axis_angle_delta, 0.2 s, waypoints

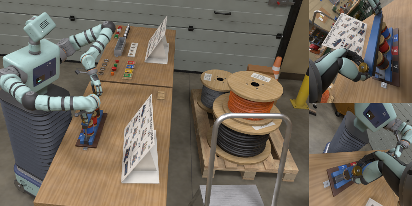R 534 -146 996, 0 1 -100, -83 56 1, 33, tips 13 17 105, 20 62 106, 5 62 106. L 421 96 996, -1 -1 -100, -95 30 1, 33, tips 13 -17 104, 20 -63 106, 5 -62 105. Base. Camera 1469 -1170 2085, -37 73 -58, 87 49 6

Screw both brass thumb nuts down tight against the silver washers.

right position: 0.0 0.0 0.1; rotation: -0.02 0.00 1.00 24.0; gripper: 3.3; thumb: 0.0 0.0 0.0; index: 0.0 -0.1 0.0; middle: 0.0 0.0 0.0
left position: 0.1 0.0 0.0; rotation: 0.02 -0.01 1.00 26.0; gripper: 3.3; index: 0.0 0.0 0.0; middle: 0.0 0.1 0.0
base: 0.0 0.0 0.0
